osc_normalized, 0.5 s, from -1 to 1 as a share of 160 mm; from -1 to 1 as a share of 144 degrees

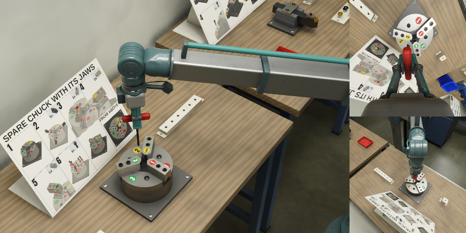R 592 -695 258, 0 0 -100, 68 74 0, 14. Base. Camera 1376 56 1390, -55 -43 -72, -61 79 -1

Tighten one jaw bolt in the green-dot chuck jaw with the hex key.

[0.142, 0.014, 0.005, 0.000, 0.000, 0.437, 1.00, 0.000, 0.000, 0.000]
